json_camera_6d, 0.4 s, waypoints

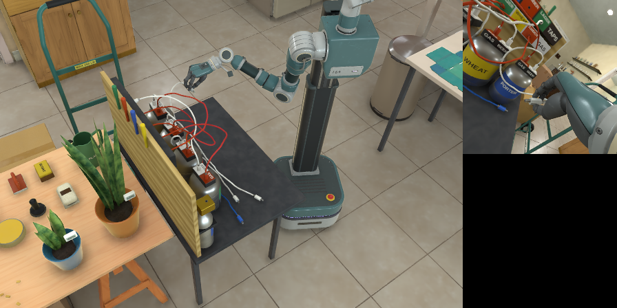R -192 -315 2112, -51 66 56, -72 3 -69, 11, tips 13 32 125, 25 55 126, 6 60 126, -10 43 56, -22 42 51. Base. Camera 2334, 1 -64 -77
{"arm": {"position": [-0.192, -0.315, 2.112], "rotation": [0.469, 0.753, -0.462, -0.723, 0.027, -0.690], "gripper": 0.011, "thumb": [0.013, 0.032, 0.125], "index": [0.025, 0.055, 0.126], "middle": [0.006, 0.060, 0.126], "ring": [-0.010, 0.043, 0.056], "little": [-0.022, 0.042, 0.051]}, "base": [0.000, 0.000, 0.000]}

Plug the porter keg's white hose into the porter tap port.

{"arm": {"position": [-0.214, -0.330, 2.056], "rotation": [0.200, 0.780, -0.593, -0.793, -0.226, -0.565], "gripper": 0.000, "thumb": [0.016, 0.050, 0.119], "index": [0.022, 0.046, 0.123], "middle": [0.006, 0.052, 0.122], "ring": [-0.010, 0.043, 0.055], "little": [-0.021, 0.042, 0.051]}, "base": [0.000, 0.000, 0.000]}
